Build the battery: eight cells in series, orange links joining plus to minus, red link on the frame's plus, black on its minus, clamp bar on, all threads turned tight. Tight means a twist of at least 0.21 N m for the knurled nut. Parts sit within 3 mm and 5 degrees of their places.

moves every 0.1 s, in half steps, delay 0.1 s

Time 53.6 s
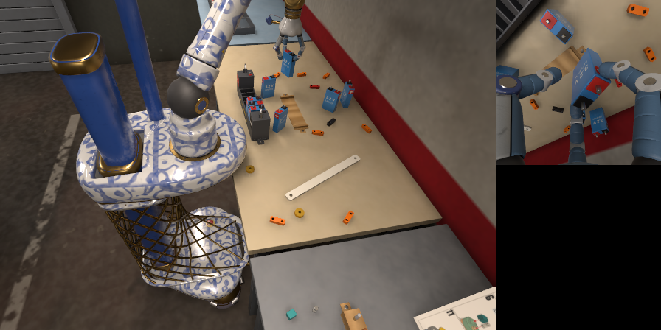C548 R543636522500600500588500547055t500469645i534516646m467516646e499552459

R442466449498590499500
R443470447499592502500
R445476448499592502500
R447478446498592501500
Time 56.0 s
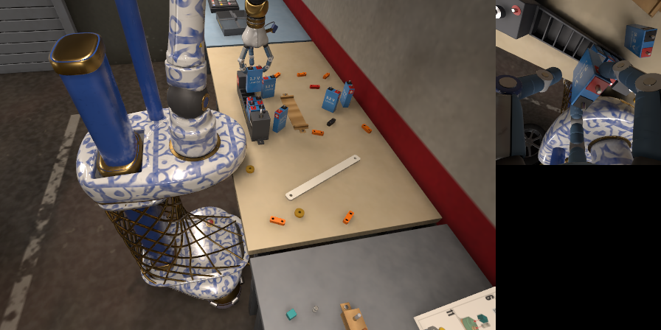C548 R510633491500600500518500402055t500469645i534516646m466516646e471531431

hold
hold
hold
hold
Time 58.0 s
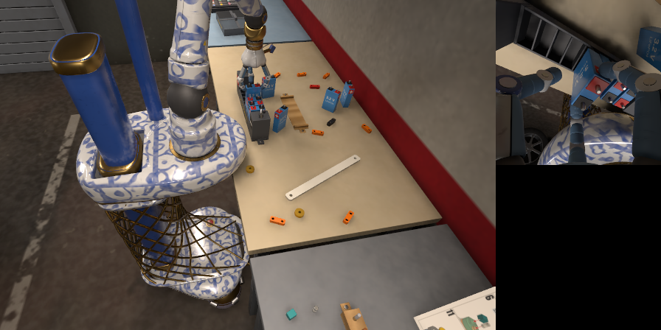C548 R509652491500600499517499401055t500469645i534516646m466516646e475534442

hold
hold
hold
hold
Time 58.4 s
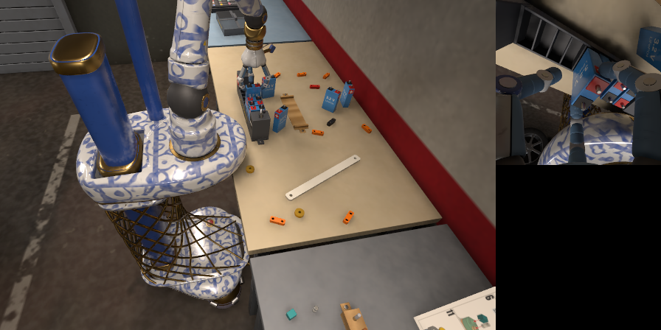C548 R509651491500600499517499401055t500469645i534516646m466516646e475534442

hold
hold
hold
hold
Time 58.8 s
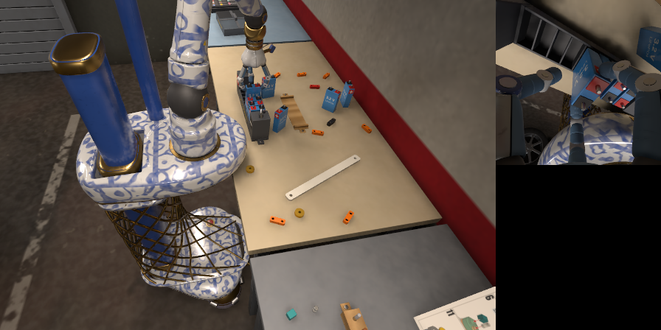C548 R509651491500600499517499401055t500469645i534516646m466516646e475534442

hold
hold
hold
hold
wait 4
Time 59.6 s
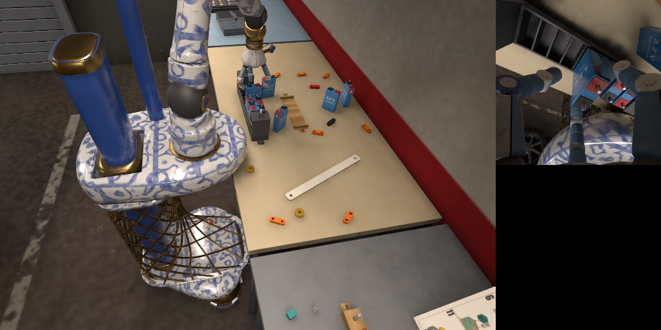C548 R509651491500600499517499401055t500469645i534516646m466516646e475534442

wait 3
R502498501499500502500
hold
R502502501499498502500
R500506500
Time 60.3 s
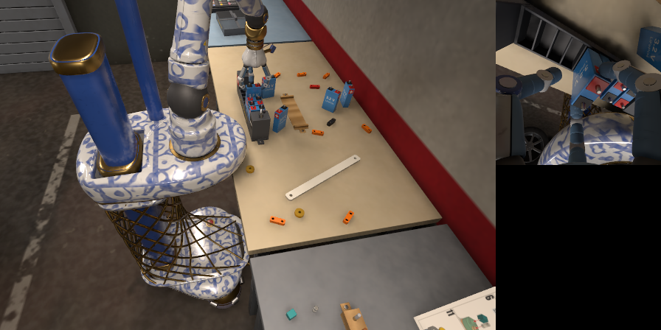C548 R510652491499600499517499401055t500469645i534516646m467516646e476534442

R500514500
R500522500
R498528499
R500530500
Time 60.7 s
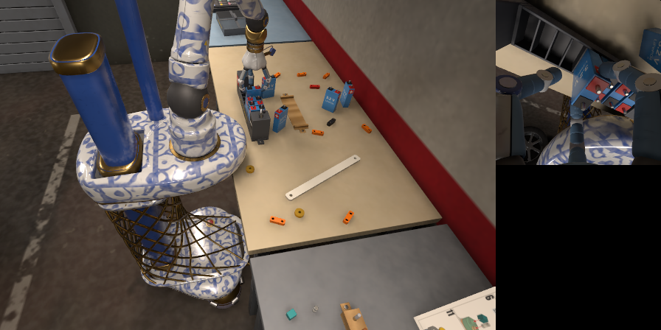C548 R510655491499600499518499402055t500469645i534516646m467516646e477536444

R500524500
R500516500
R500508500
hold
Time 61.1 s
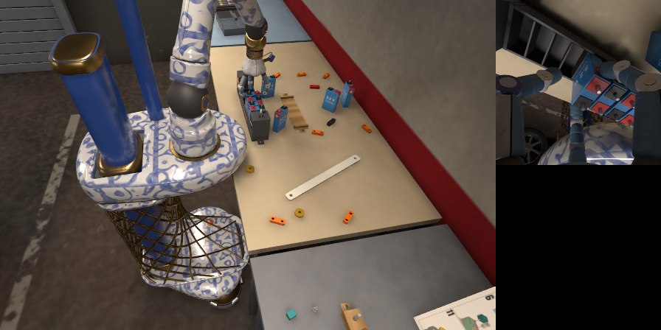C548 R510661491499600499518499402055t500469645i534516646m467516646e479538448

hold
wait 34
R500500500t500499500i492499499m508499498
Rt500494501i497502500m503502499
R500500500t500488501i503505500m496506500
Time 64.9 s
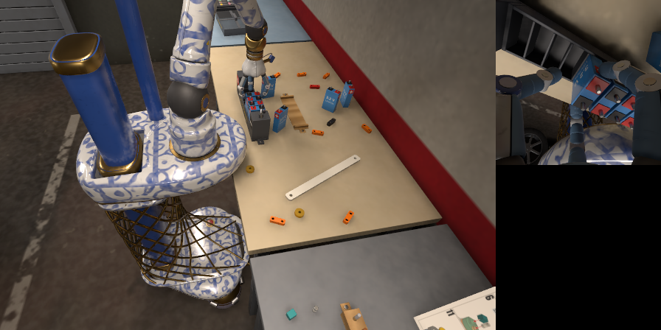C548 R510661491499600499518499402055t500469645i534516646m467516646e479538448

Rt500487501i506506500m494507500
Rt500491501i506506500m494506500
R501498498i504503500m496503500
R501488498m498501500
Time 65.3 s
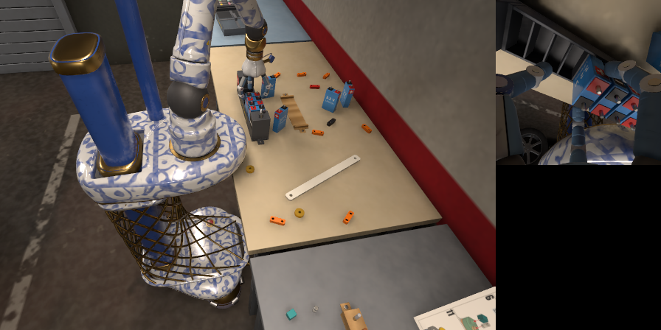C548 R510661491499600499518499402073t500455646i539522646m461523646e479538449

R500474500t500498500i502501500m498500500
R501458504
R505446510
R513450525500496500500
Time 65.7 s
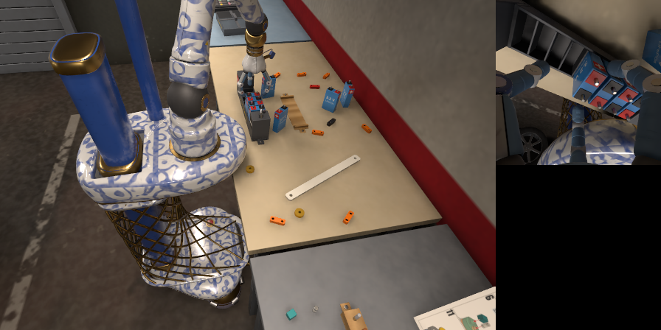C548 R510656492499600499518499402079t500453647i541524646m459523646e477536445

R522462546500494500500
R532484568500492500500
R541498585501488498500
R545508593501488498500
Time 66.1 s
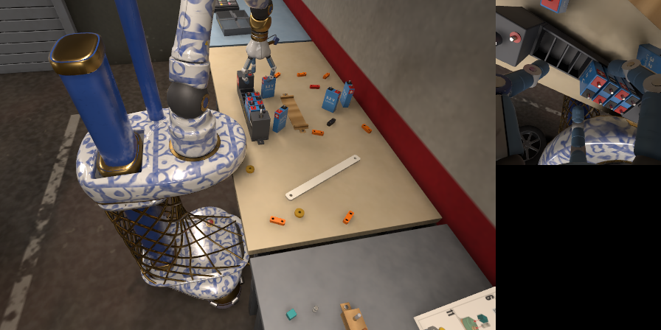C548 R514648501499600499522499402079t500452647i542524646m458523646e478537448

R542514590502488499500
R537514578502490499500
R530512561502492499500
R519508541502494499500
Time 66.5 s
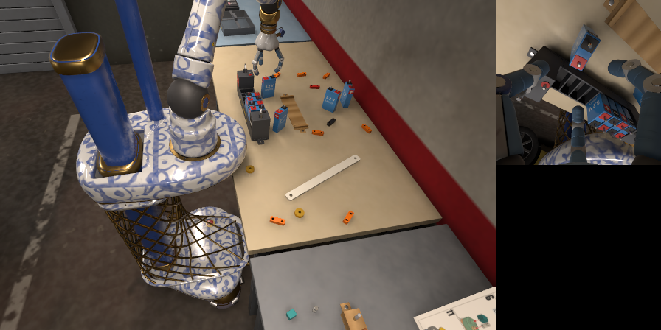C548 R524650520500600499530499405079t500452647i542524646m458523646e485547462

R511504524
R505502510
hold
hold
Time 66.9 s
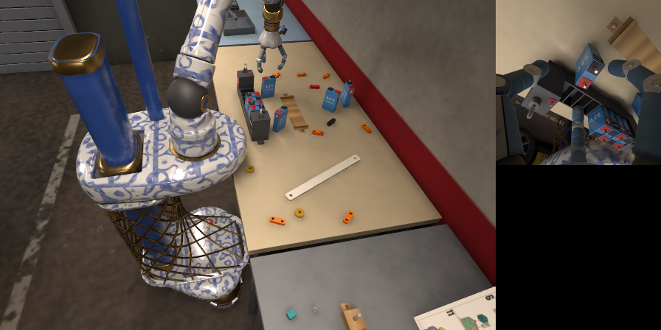C548 R527651526500600499533499406079t500452647i542524646m458523646e487552466

R500498500
R500500500
R500506500
R500516500
R500532500
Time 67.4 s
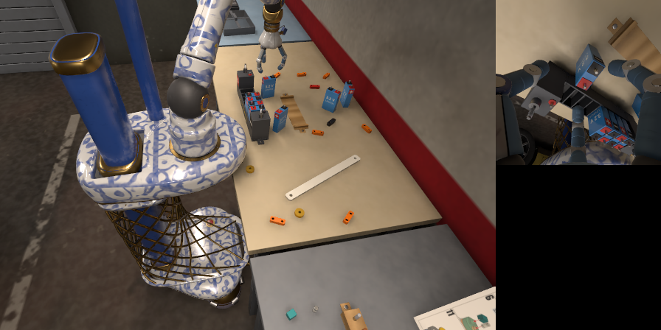C548 R527652527500600500533499406079t500452647i542524646m458523646e487552466

R499542498500498500500
R499542498
R500532500t500503500i497499500m503499500
R500524500t500508500i493496500m507496500
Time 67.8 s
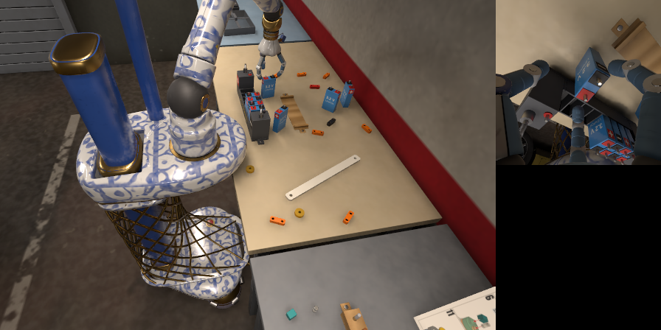C548 R527660526500600499534499406079t500452647i542524646m458523646e489555469

R500516500t500512500i490494500m511494500
Rt500512500i490494500m510494500
Rt500501500i499499500m501499500
Rt500500499i496498499m505498499
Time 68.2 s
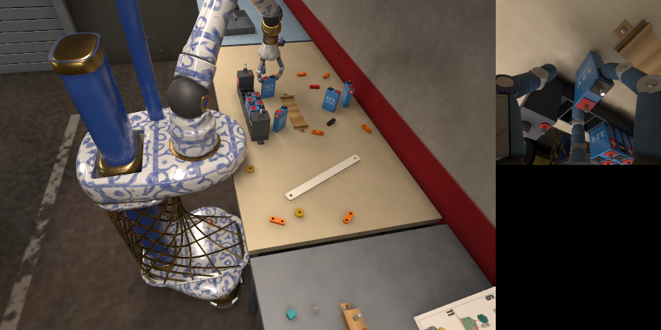C548 R527663526501600499534499406060t500464647i534519647m466519647e489556470

Rt500502499i493497498m508497498
Rt500504499i492497498
Rt500505499i490496498m510496498
hold
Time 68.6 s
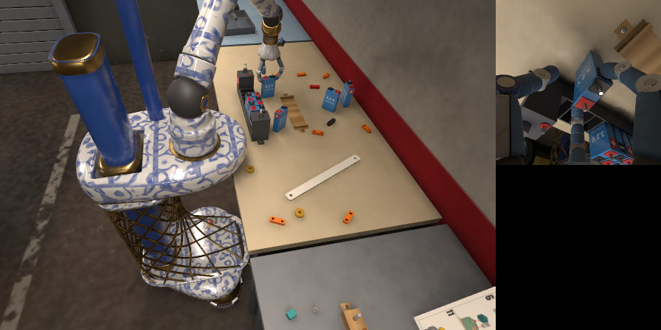C548 R527663526501600500534499406058t500466646i534518646m466517646e489556470

hold
hold
hold
hold
R501488498
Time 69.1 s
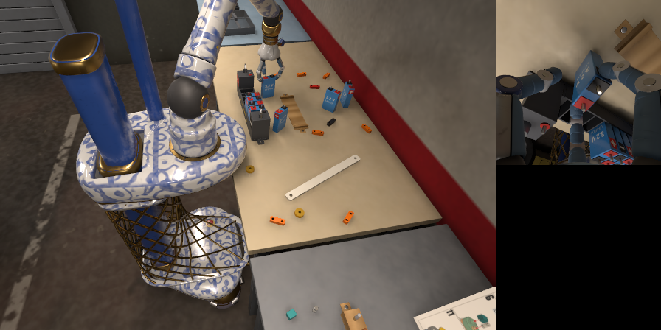C548 R527663526500600499534499406054t500469645i534516646m466516646e489556470

R501470498
R497442497
R494418492500502500500
R489400482500504500500
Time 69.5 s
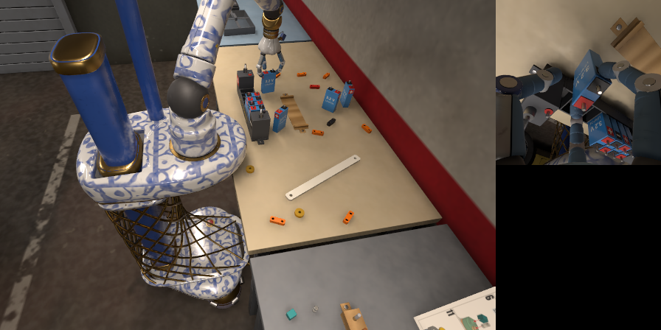C548 R526655526500600500534500406054t500469645i534516646m466516646e488553467

R481398471500504500500
R473418458498506499500
R466442446498508499500
R458466433498510501500
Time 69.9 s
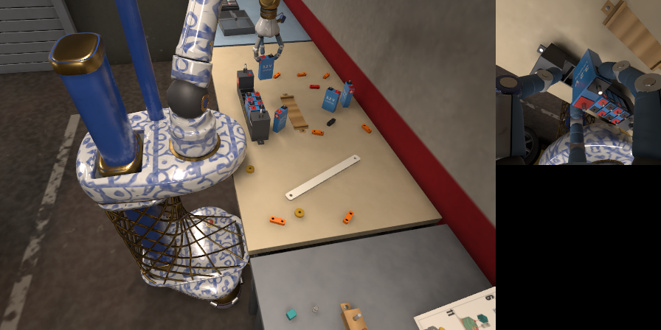C548 R521636518501600500529500404054t500469645i534516646m466516646e482543457

R452486425498512501500
R455494428500512500500
R462498440500510500500
R473500458498506501500
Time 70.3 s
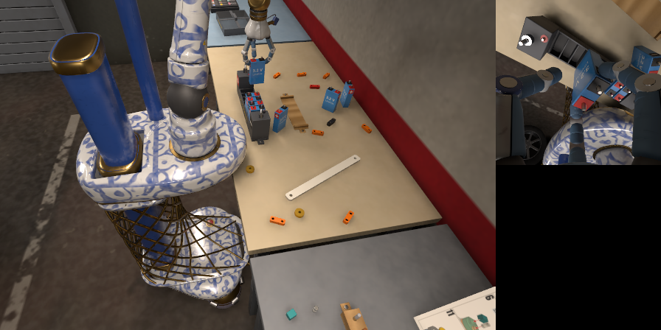C548 R511633503501600501521501402054t500469645i534516646m466516646e474534442

R485500475498504501500
R493498488
hold
hold
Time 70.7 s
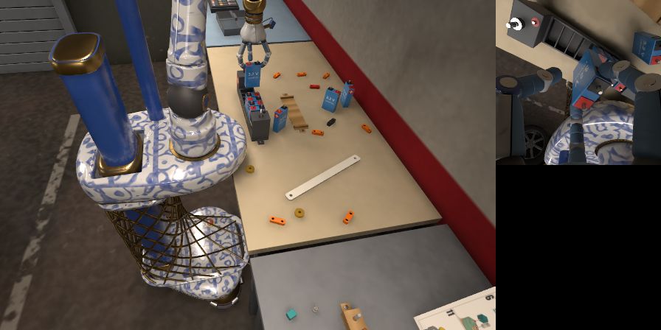C548 R508633498500600500518500402054t500469645i534516646m466516646e472532436

hold
hold
hold
hold
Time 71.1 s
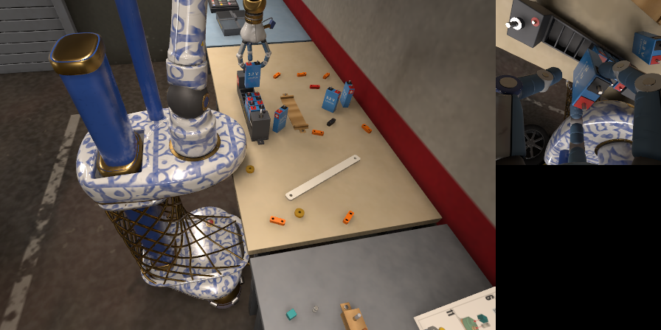C548 R508633498500600500519500402054t500469645i534516646m466516646e472532436

hold
hold
hold
hold
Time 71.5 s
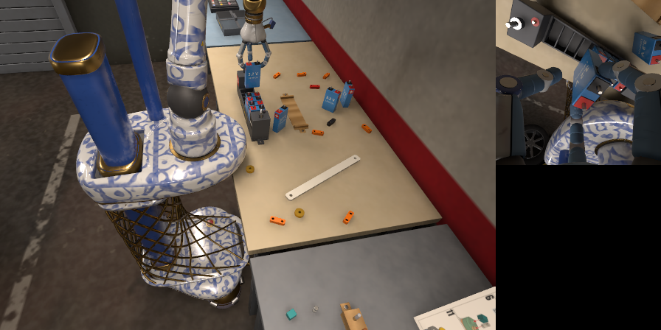C548 R508633498500600500519500402054t500469645i534516646m466516646e472532436

hold
hold
hold
hold
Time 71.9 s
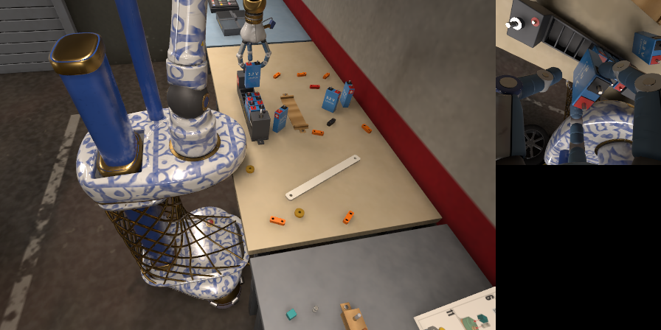C548 R508633498500600500519500402054t500469645i534516646m466516646e472532436

hold
hold
hold
R501508498
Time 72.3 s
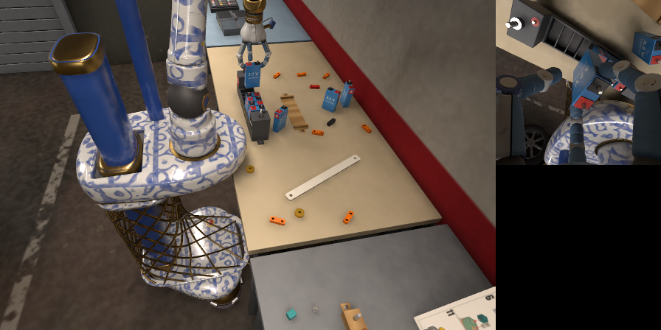C548 R508633498500600500519500402054t500469645i534516646m466516646e472532436

R501522498499502502500
R500542500
R500558500
R500560500
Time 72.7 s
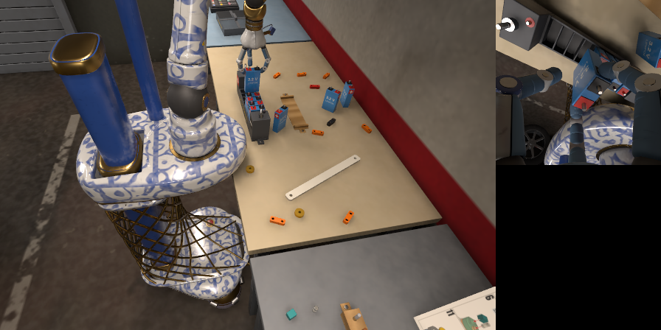C548 R508640498499600500518500402054t500469645i534516646m466516646e473533439

R499554498
R499536498
R501522498
R500508500
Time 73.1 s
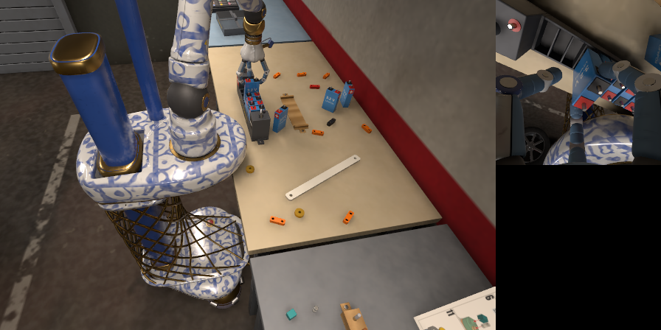C548 R508651498499600500518500402054t500469645i534516646m466516646e476536445

hold
hold
hold
hold
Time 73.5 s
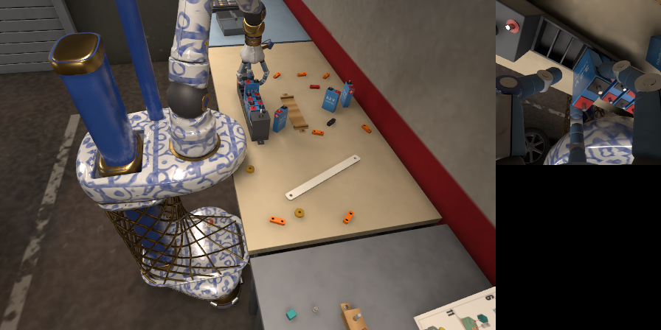C548 R508651498499600500518500402054t500469645i534516646m466516646e476536446

hold
hold
hold
hold
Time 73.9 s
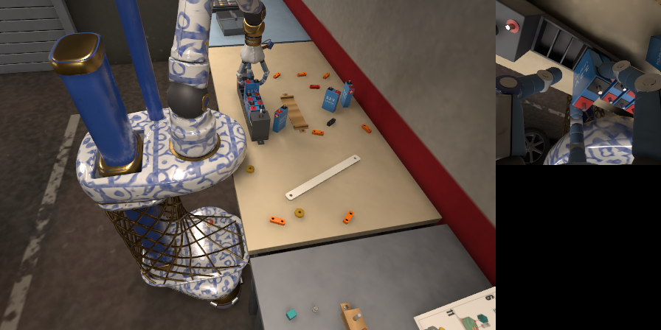C548 R508651498499600500518500402054t500469645i534516646m466516646e476536446

hold
hold
hold
hold
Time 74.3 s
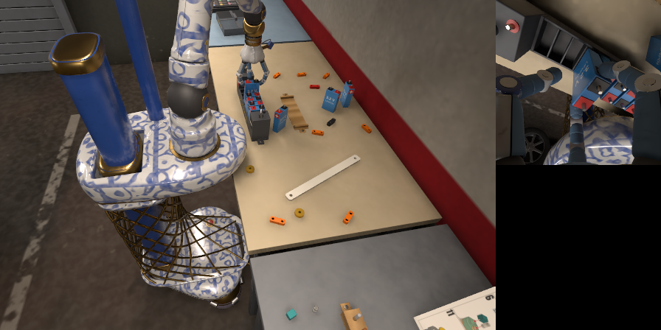C548 R508651498499600500518500402054t500469645i534516646m466516646e476536446

hold
hold
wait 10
R502500499
R502504499
